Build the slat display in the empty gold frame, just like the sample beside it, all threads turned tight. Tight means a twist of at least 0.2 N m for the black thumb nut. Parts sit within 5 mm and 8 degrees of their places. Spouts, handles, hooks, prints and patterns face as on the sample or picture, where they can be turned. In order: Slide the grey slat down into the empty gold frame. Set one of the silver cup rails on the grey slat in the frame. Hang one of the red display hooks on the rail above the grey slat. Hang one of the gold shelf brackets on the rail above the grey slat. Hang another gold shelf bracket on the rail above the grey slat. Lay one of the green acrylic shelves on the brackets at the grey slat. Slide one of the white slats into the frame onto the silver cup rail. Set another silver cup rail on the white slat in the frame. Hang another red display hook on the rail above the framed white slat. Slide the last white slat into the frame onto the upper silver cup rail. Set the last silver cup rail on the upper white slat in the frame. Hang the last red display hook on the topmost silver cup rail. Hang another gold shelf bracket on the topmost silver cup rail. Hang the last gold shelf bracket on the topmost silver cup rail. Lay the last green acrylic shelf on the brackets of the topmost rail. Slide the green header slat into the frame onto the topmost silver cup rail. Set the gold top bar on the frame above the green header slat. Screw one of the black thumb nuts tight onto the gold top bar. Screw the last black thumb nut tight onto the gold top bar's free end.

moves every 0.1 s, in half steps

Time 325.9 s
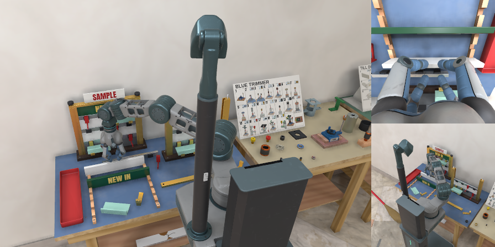C533 R418750551500600500410500544038t500471658i528500658m500528657r472500657e483666526

R498500501500500500500
R500500500
hold
hold
hold
R500514500
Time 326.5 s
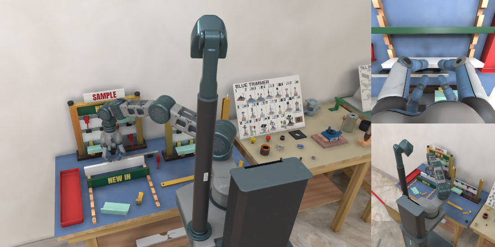C533 R418750551500600500410500544038t500471658i528500658m500528657r472500657e483666526

R502530499e498518501
R502542499e498524501
R500542500e497528502
R500534500e498520501
R500524500
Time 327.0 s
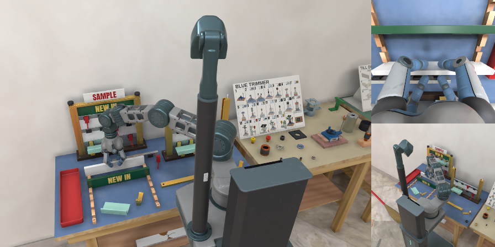C533 R418758551500600499410500544038t500471658i528500658m500528657r472500657e482671526

R501512502
hold
R500500500
Rt500507500i494500500m500494500r505500500
Rt500513500i488500500m500488500r511500500
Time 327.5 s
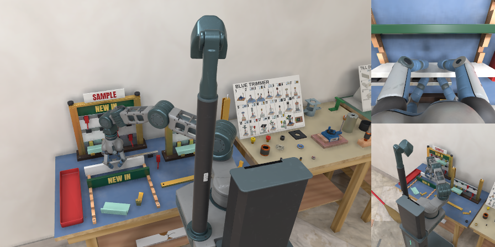C533 R418761551500600500410500544033t500474658i526500658m500526658r473500657e482672526

Ri488500500m500488500r511500500
Rt500506500i494500500m500495500r507500500
Rt500506497i493500497m500492496r507500497
Rt500516491i478500487m500477486r522500487
Rt500524485i467500477m500465477r533500478
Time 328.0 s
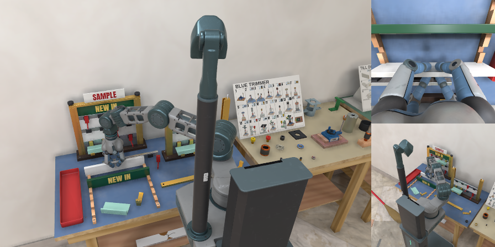C533 R418761551500600499410500545020t500482658i519500657m500520657r480500657e482672526

Ri467500477m500466477r533500477
Rt500525484i465500475m500463474r536500475
Rt500525484i464500474m500462473r537500474
hold
R500496500
R500482500
R504464500
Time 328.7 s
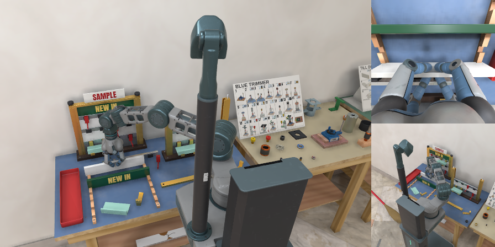C533 R418760551500600500410500545018t500483657i518500657m500519657r480500657e482671526

R516440499
R531422500
R550414501
R568414502
R580418504
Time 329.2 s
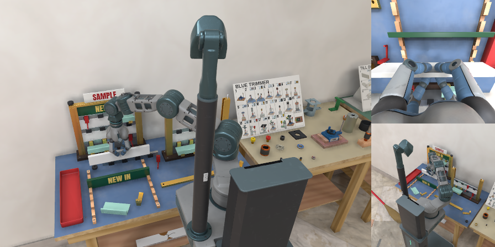C533 R428740551499600500410499544018t500483657i518500657m500519657r480500657e494657525

R588422504e584444495
R589428503
R590430505
R591432506
R594434507
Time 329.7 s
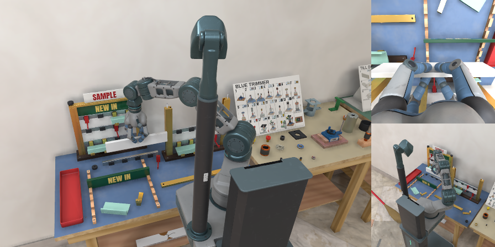C533 R449723552499600500410499544018t500483657i518500657m500519657r480500657e516642522

R595436509
R596436510
R596438513
R595440516
R597442519
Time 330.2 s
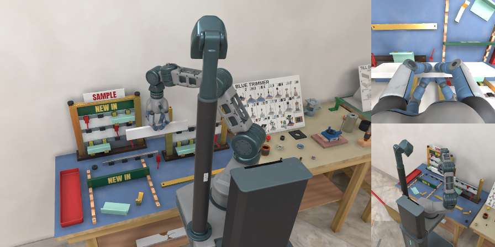C533 R474706554499600500410499545018t500483657i518500657m500519657r480500657e538630517

R598444521
R599448525
R599450530m499462472r537500473e561486485
R596452537e555492489
R594454545e546496495
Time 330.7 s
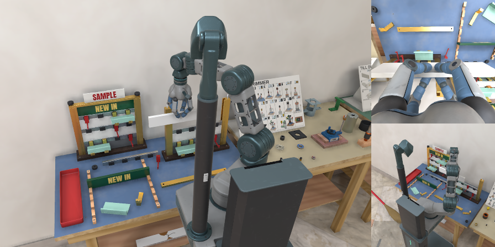C533 R503691562499600500410500544018t500483657i518500657m500519657r480500657e556625513

R586460557
R575466571
R560474585
R546482592e488532560
R525488586e481540564
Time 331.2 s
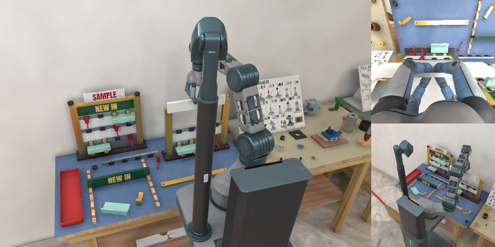C533 R522683582500600500410500544018t500483657i518500657m500519657r480500657e560627521

R510494569e480534558
R505500549e486518542
R500502531502500499500e493512526
R500498514
hold
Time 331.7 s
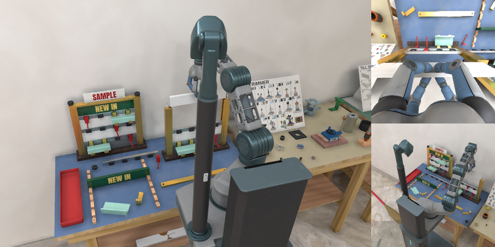C533 R524682593500600499410500544018t500483657i518500657m500519657r480500657e556633531

R498500501
Rt500524485i464501474m499462472
Ri464501474m499462472r537501472
Ri464501474m499462472r537501472
Ri464501474m499462473r537501473
Ri464501474m499462473r537501473
Ri464501474m499462472r537501473
R500502500i464501474m499462472r537501473
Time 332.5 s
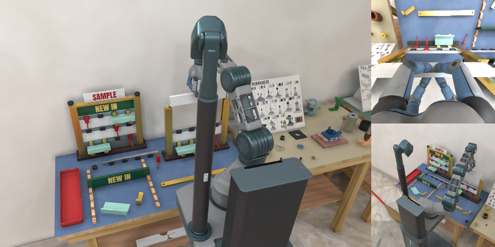C533 R524682593500600500410500544018t500483657i518500657m500519657r481500657e556633531

R500506500i464501474m499462472
R500510500i464501474m499462472
R500510500i464501474m498462472r537501472
R500510500i464501474m498462472r537501472
R500508500i464501474m498462472r537501472
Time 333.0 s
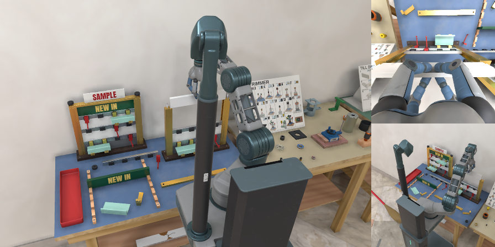C533 R524684594500600500410500544018t500483657i518500657m500519657r481500657e556633531

R500508500i464501474m498462472r537501472
R502510499i464501474m498462472r537501472
R502510499i464501474m498462472r537501472
R500508500i464501474m498462472r537501472
Ri464501474m498462472r537501472
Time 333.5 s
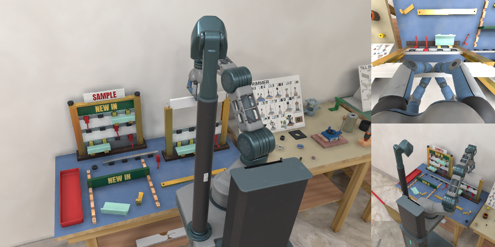C533 R524687594500600500410500545018t500483657i518500657m500519657r481500657e557633530

R499502498i464501474m498462472r537501472
Ri464501474m498462472r537501472
Ri464501474m498462472r537501472
R502500499i464501474m498462472r537501472
R502508499i464501474m498462472r537501472
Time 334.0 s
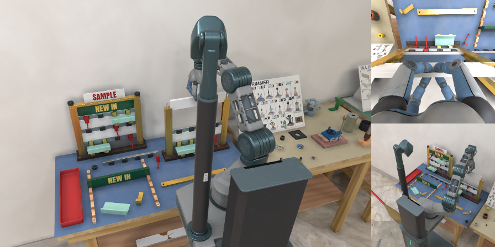C533 R524688594500600500410500545018t500483657i518500657m500519657r481500657e557633530

R500520500i464501474m498462472r537501472
R500538500i464501474m498462472r537501472
R500554500i464501474m498462472r537501472
R502566499i464501474m498462472r537501472
R501574497i464501474m498462472r537501472
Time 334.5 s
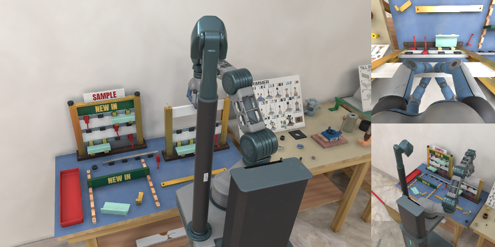C533 R524699594500600500410500545018t500483657i518500657m500519657r481500657e558635530

R499576498i464501474m498462472r537501472
R502574499i465501474m498462472r537501472
R501558497i464501474m498462472r537501472
R502542499i465501474m498462472r537501472
R499526498i465501474m498462472r537501472
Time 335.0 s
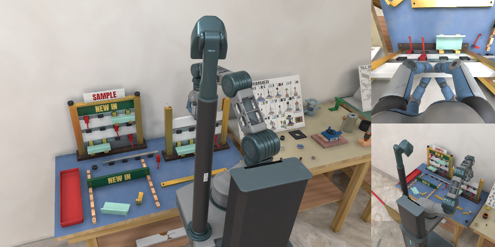C533 R524717594500600500410500545018t500483657i518500657m500519657r481500657e558638531

R499516498i465501474m498462472r537501472
Ri465501474m498462472r537501472
Ri465501474m498462472r537501472
Ri465501474m498462472r537501472
Ri465501474m498462472r537501472
Rt500518490i472501483m498470481r530501481
Rt500506497i490500495m499489495r511500495
Rt500499500i501500500m500501500r499500500
Rt500497500i503500500m500503500r497500500
Rt500495500i505500500m500505500r495500500
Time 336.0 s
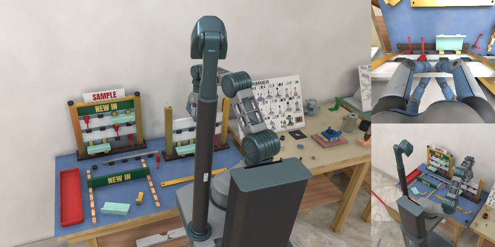C533 R524718594500600500410500544022t500480657i520500657m500522658r478500657e558639531

R502500499t500489500i510500500m500509500r490500500
Rt500489500i511500500m500510500r489500500
R500500500t500493500i507500500r492500500
Rt500499500m500502500r499500500
Ri500500501m500499500r502500500
Ri499500500m500498500r503500500
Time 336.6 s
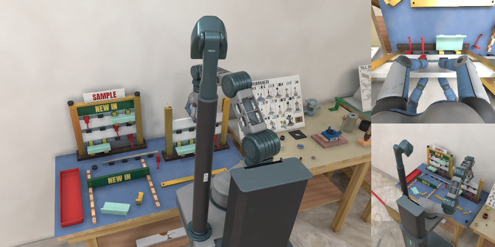C533 R524718594500600500410500544041t500470657i530500658m500530657r470500657e558639531

hold
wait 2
R500484500
R500466496
R496454479503500501500
R490452457506500501500t500496500i504500500m500504500r496500500
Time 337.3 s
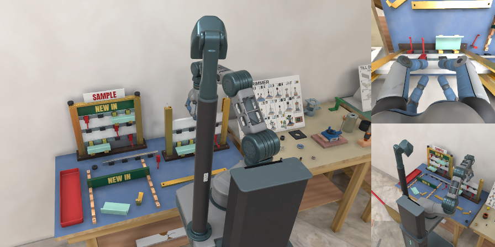C533 R524712592500600500410500544040t500470657i529500657m500530657r470500657e558636529

R475470431
R460494410503500501500
R451512403
R448520403
R446528406
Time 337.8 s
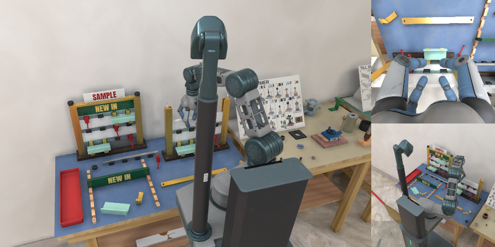C533 R513711569499600504411498545048t500467657i533500657m500534657r467500657e559628513

R440534412
R431538423e471506480
R425546436e460516492
R417554455e448526504
R411558471
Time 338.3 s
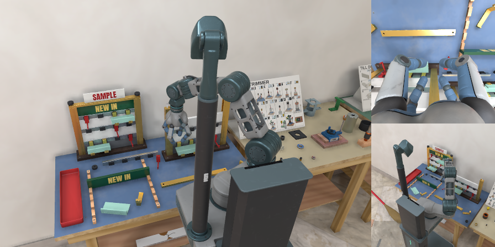C533 R494722551500600504411498545048t500466657i533500657m500534657r466500657e550631509

R410560488
R409564502
R410564514
R411564523502500503500
R412562529
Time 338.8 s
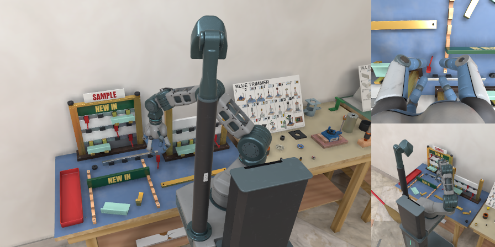C533 R470739552500600503411498545048t500466657i533500657m500534657r466500657e528643518

R412560534
R413560538
R416558543
R418556547
R422552549e431572534
